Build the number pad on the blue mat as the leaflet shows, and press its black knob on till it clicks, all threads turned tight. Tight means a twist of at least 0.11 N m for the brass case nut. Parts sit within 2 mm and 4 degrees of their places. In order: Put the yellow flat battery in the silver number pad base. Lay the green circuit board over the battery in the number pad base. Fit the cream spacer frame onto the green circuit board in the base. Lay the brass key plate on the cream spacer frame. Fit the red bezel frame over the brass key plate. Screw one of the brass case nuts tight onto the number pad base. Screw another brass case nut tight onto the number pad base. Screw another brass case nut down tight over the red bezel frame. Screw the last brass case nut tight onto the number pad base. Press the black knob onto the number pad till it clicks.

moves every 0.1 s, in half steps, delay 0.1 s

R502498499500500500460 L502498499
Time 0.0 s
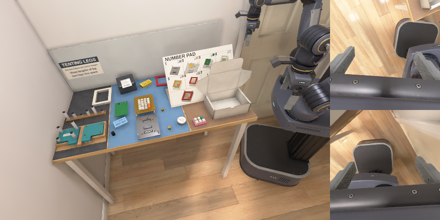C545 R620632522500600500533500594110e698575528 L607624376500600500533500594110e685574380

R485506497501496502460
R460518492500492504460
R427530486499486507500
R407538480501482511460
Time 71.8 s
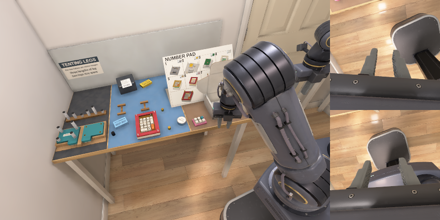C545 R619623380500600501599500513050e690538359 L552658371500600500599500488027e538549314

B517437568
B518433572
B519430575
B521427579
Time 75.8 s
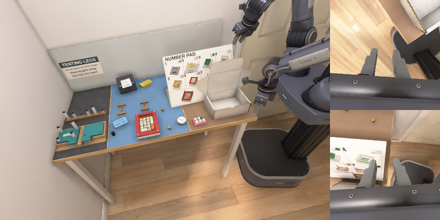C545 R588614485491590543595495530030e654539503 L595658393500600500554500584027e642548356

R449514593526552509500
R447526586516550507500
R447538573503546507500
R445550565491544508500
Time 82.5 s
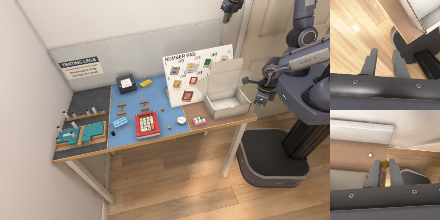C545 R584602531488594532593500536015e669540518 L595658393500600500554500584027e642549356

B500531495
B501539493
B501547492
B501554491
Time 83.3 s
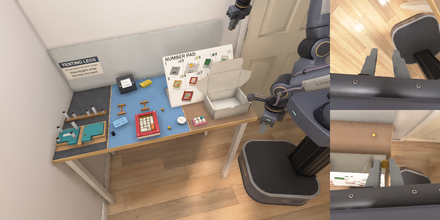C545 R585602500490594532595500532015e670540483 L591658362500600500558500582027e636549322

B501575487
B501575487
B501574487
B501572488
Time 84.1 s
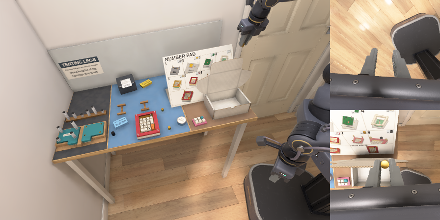C545 R585602452492594533597500525015e667540426 L581658313500600500563500578027e622549269

B501547492
B500539493
B500531494
B500523496
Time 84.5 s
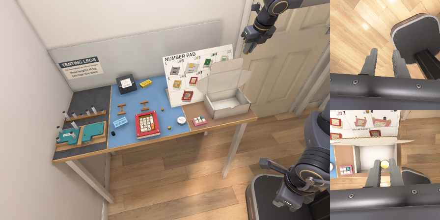C545 R583602431493594534597499523015e666540407 L576659293500600500565500576027e617549250

B500514498
B501506499
B506503497
B513505493
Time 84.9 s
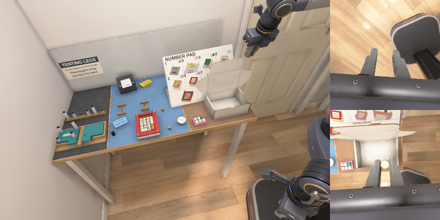C545 R583602425493594534598500522015e665540400 L574659287500600500566500575027e615549244

B522509488
B531512484
B539515479
B546518476
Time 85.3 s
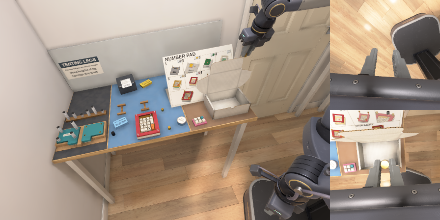C545 R578602427494594534598500519015e659540399 L565658289500600500568500573027e604549244

B551520473
B557522470
B562523467
B566525465
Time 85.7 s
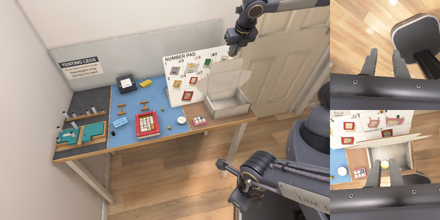C545 R565602431496594534599500511015e643540397 L541658294500600500573500568027e577549247

B568526464
B569526463
B570526463
B569526464
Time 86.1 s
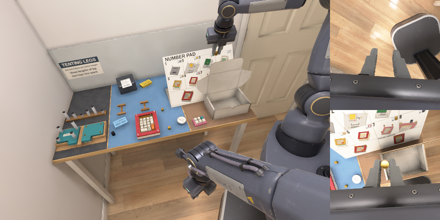C545 R547602437500594534600500501015e622540396 L510659304500600500580500560027e541549253

B567525465
B561523467
B558522469
B553521471
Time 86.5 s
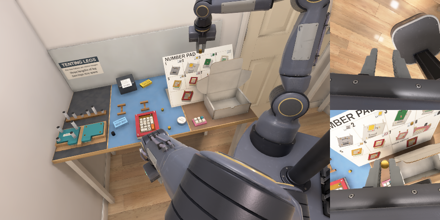C545 R532602445503594534600499492015e602540397 L484659315500600500585500553027e506549263

B545517476
B539515479
B531512484
B523509488
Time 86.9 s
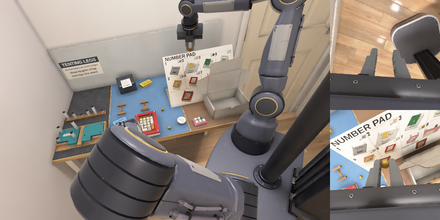C545 R521602452506594534599499484015e587540398 L462659327500600500589500546027e482548272

B514506493
hold
hold
hold
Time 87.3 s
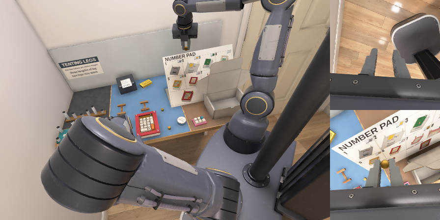C545 R516602455507594533598500481015e582540399 L454659332500600500590500543027e474548276

hold
hold
hold
hold
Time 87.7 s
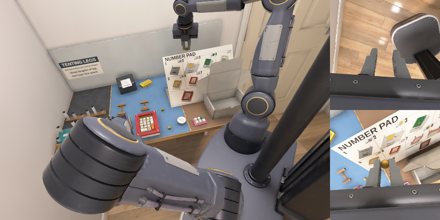C545 R517602455507594533598500481015e582540399 L454658332500600500590500543027e474549276

R500502497500498500500
R485520487500484500500
R467542476500468500500
R449566465500452500500
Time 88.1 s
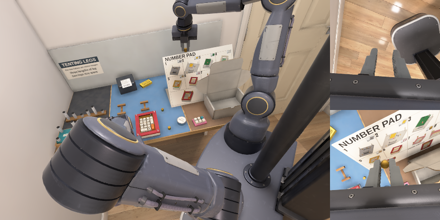C545 R514605454504594534599499489015e582540399 L454658332500600500590500543027e474549276

R438580459500442500500
R431588452500436500500
R430588450500436503500
R431590449500434503500
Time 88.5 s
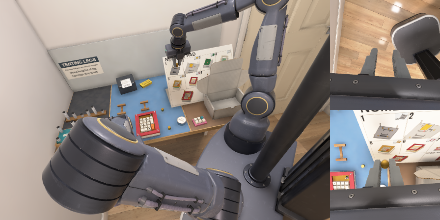C545 R501621446491594533596499529015e578540402 L454658332500600500590500543027e474549276

R431590449499432501500
R431590449499432501500
R430590450499434501500
R431590449501436501500
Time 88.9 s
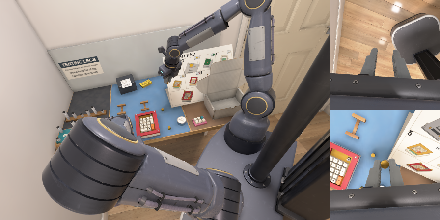C545 R487640436477594524572500569015e568544407 L454658332500600500590500543027e474549276

R433590448501434501500
R437586449501436501500
R441580454499440501500
R452564463499452501500
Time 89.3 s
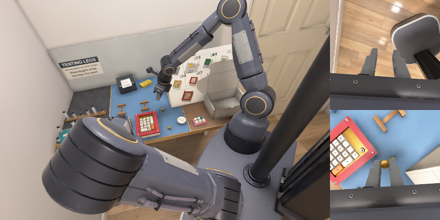C545 R473659425468594512534500594015e554552415 L454658332500600500590500543027e474549276

R464548470499464501500
R482524484500480500500
R495508494
hold
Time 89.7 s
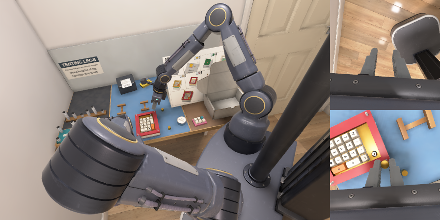C545 R467667420466594504513501599015e546560421 L454658332500600500590500543027e474548276

hold
R501512501501500501500
R500526503
R501530501e484518509
R500520500
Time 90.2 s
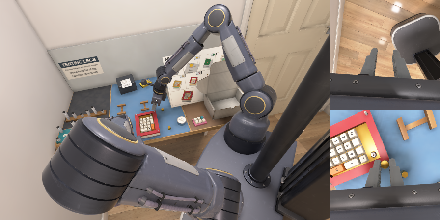C545 R466670421466594504512500599015e544562422 L454658332500600500590500543027e474548276

R501514499
R503512497
R501506499
hold
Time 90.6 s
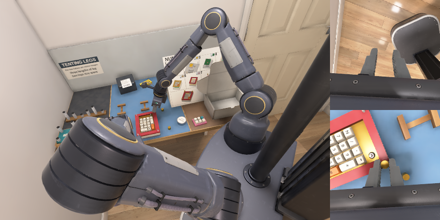C545 R466674421466594504513500599015e542564423 L454658332500600500590500543027e474548276

R503500500
hold
R503498500500500500510
hold
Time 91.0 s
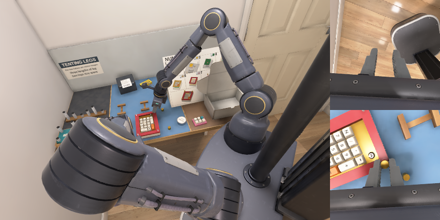C545 R466675421466594504512500599015e542564423 L454658332500600500590500543027e474548276

hold
hold
R501498499
hold
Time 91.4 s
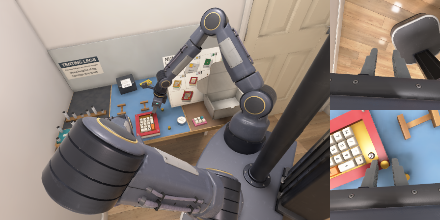C545 R466674421466594504512500599025e542564423 L454658332500600500590500543027e474548276

R501500499500500497500
R501502501498500477500
R501502499495500459500
R500502497492500453500
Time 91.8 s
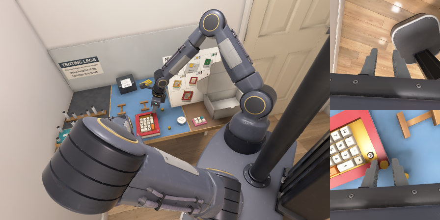C545 R466675421475597504512500599025e541565423 L454658332500600500590500543027e474548276

R502500496495492456500
R503498497500456473500
R504498499500416489500
R504498502501396499500
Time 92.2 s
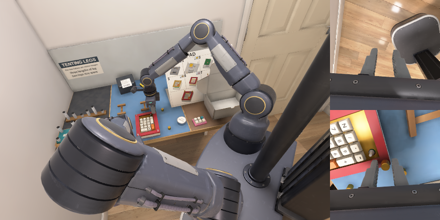C545 R466675420499600500500500600025e532573424 L454659332500600500590500543027e474548276

R503500500501390501500
R501500499500388500500e510526526
R503498500500390500500
R503498500500388500500
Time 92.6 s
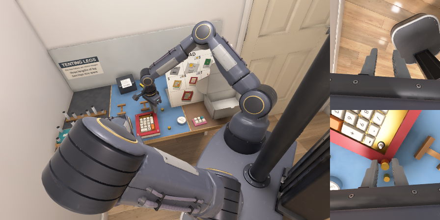C545 R466675420500600500432500573025e534577428 L454658332500600500590500543027e474548276

R501498499500388500500
R501500499500388500500
R503498500500390500500e508526520
R501498499499390501500
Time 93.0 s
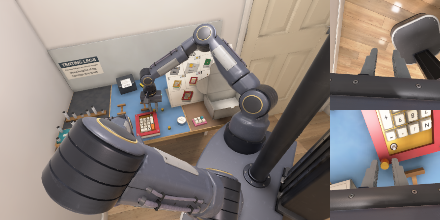C545 R466675421500600500400500494025e536581432 L454658332500600500590500543027e474548276

R501500499500388500500
R500500500501390501500
R501498499500388500500
R501498499500388500500e506526516
